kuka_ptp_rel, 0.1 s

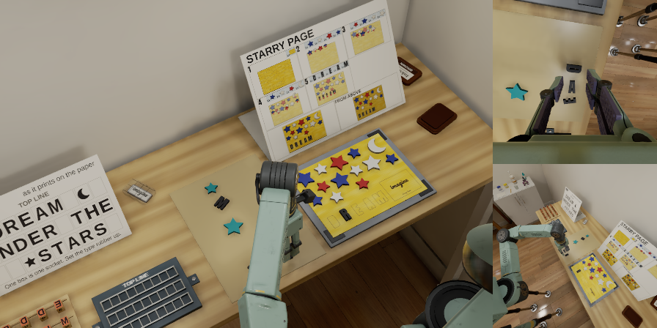R joints -70 104 75 117 68 98 45, 619 63 911, -4 0 -100, -100 9 4, 40. Torso joints 587. Base. Camera 112 531 2147, 48 -36 -80, -65 -76 -5

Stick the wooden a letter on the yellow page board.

PTP_REL {A1 -0.89, A2 -0.52, A3 0.40, A4 -0.37, A5 0.76, A6 -0.09, A7 1.01}
